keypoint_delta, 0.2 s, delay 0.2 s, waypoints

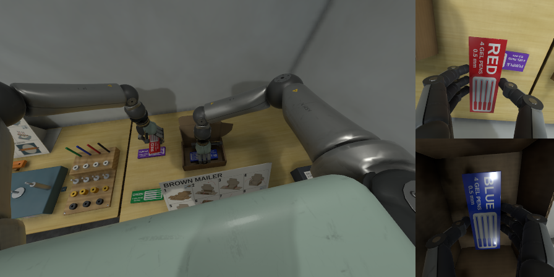R -23 719 339, -1 100 -1, 14 -1 -99, 54, tips 0 -36 145, 23 37 147, 0 37 147, -23 37 147. L -293 648 395, 0 100 -1, -98 0 -20, 51, tips 0 34 145, 23 -35 146, 0 -35 146, -23 -35 146. Base. Head -12 58. Camera 1537, 0 85 53, 100 0 0

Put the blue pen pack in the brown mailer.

R501482501498500512501499485t500492500i500506500m500506500r500506500 L505494473513500520486500480t500490498i500505499m500505499r500505499 B500500500
